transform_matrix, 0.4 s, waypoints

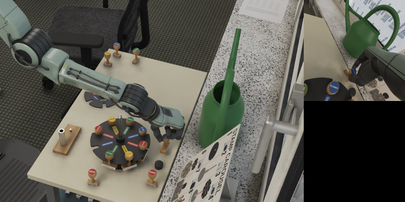R 738 166 814, 0 0 -100, 72 70 0, 9, tips 20 36 148, 21 76 150, 8 53 85, -13 48 76. Camera 1156 -827 2032, -31 64 -70, 88 47 4
matrix: -0.699 0.715 0.001 0.738 0.715 0.699 0.002 0.166 0.001 0.002 -1.000 0.814; gripper: 0.009; thumb: 0.020 0.036 0.148; index: 0.021 0.076 0.150; middle: 0.008 0.053 0.085; ring: -0.013 0.048 0.076

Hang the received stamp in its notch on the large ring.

matrix: -0.545 0.838 0.005 0.724 0.838 0.545 -0.001 0.155 -0.003 0.004 -1.000 0.873; gripper: 0.000; thumb: 0.021 0.045 0.146; index: 0.022 0.066 0.147; middle: 0.008 0.053 0.080; ring: -0.013 0.049 0.072
